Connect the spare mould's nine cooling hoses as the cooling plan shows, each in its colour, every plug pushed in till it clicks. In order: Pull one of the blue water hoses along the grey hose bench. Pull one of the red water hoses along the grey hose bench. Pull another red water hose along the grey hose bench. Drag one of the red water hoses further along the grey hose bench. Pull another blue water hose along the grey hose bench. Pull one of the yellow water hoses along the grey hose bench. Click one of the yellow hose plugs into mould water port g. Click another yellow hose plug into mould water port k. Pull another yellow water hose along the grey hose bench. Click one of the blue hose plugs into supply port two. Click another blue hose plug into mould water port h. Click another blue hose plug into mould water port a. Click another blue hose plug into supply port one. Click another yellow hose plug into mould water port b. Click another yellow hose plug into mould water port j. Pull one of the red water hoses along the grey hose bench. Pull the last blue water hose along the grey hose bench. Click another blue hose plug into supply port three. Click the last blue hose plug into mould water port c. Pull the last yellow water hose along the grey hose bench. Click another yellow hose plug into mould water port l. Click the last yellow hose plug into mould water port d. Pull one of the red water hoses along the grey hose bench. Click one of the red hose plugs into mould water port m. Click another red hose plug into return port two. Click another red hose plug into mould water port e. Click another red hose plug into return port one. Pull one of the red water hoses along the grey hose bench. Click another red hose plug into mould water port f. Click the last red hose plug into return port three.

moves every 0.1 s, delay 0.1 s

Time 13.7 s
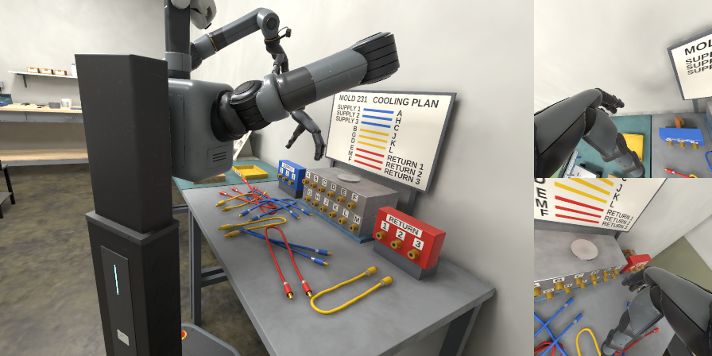C517 R535540479487599507588515454096t517487622i529606623m506607625r482607621e556473410 L511478559500600500454500411096t517513622i529394623m506393625r482393621e419467530

hold
hold
hold
hold
Rm500495500r500499500
Rm500471496r502482501
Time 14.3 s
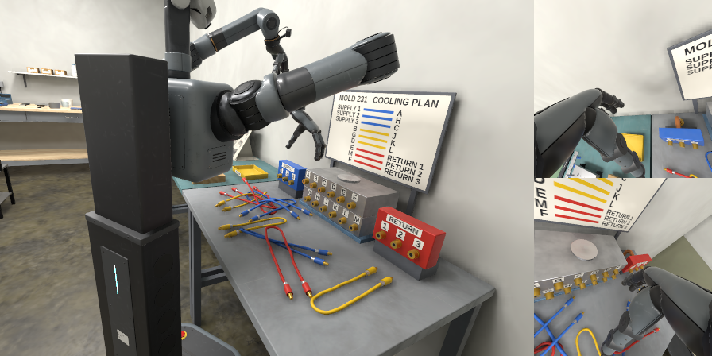C517 R535540479487599507588515454096t517487622i529606623m506607625r482607621e556473410 L511478559500600500454500411096t517513622i529394623m506393625r482393621e419467530

Rm500447478r504452490
Ri500499500m500447461r505438462
Rm500467456r503456450
Rr501482462
Rr500497480
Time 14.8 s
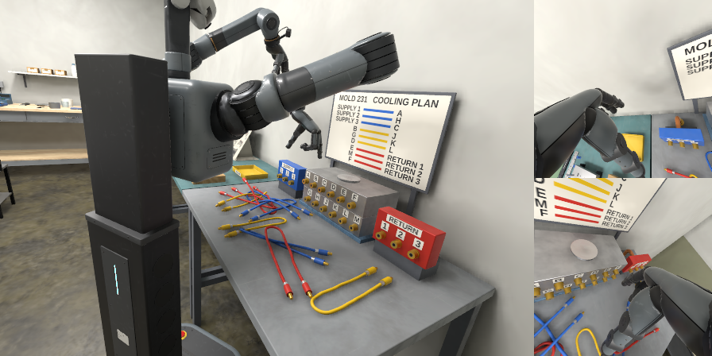C517 R535540479487599507588515454071t517487622i529605624m506545582r487541580e556473410 L511478559500600500454500411096t517513622i529394623m506393625r482393621e419467530

Rr500500492
Rt500502501i499494502m500500499r500500495 Lt500498501i500502501m500502500r500502500
R499503502t500507502i499487502r500500498 L497503500499498501500t500493502i499507501m500508500r501508500
R499506506500501499500t500511502i499484499 L493508500497496502500t500489501i499511501m500512500r501512500
R498512511500503499500t500510501i499489497 L486516500494493503500t500489501i499512500m500512500r501512500
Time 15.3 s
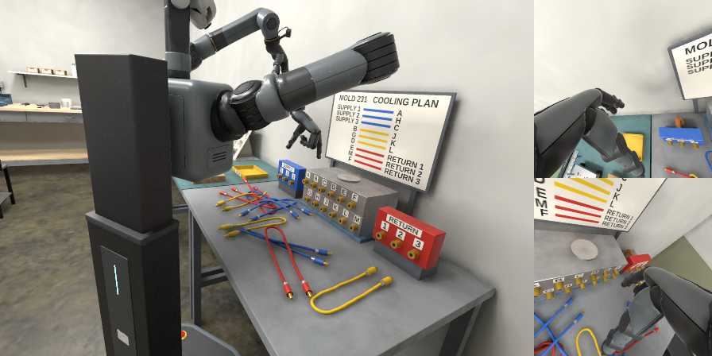C517 R534541480487599507588515454062t517491623i528595626m506544575r487541567e556473412 L510479559499600498456498410093t517509623i529399625m506398625r482398621e418468530

R497517516500504499500t500511498i500491490 L480524500492490504500t500488500i499511500m500512500r501512500
R497520520499504498500t500510493i500489485 L477528500490488504500t500489500i499512500m500512500r501512500
R497521522499505498500t500511488i499489488 L475529500488487504500t500488500i499512500m500512500r501512500
R496522523500505498500t500512486i499490493 L474530500488487504500t500497500i500501500m500501500r501506500
R496522523500505498500t500511490i499490499 L474529499488487504500t500487499i500506499m500503499r500505500
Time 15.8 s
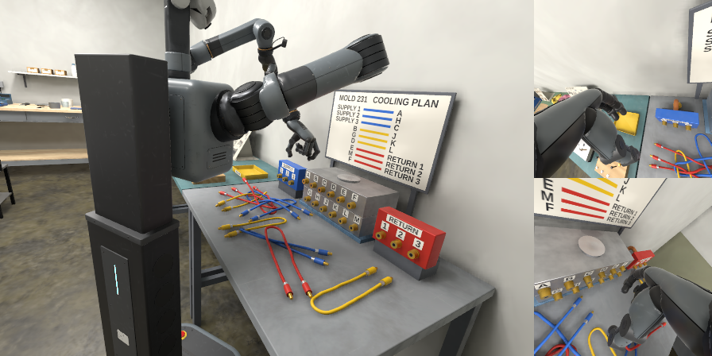C517 R533551490490599507584512447034t517510615i527576610m506544575r487541567e556472431 L498493557495598480476479405056t517490624i527418625m506417625r484417621e410474536

R496521523500505498500t500511495i500495500 L474529499488487503500t500498500i500503500m500504500e478508508
R496521524500504498500t500510498i500495500 L474530499488487502500t500497500m500505500
R496521524500504498500t500504499e492505534 L474529499488487502500t500496500i500503500m500501500e476509507
R496521525500505498500 L474530499488487501500t501483497i499509499m500503499e475509506
R496521525500505498500t500501500 L474530499488487500500t499500500i500499500m500501500
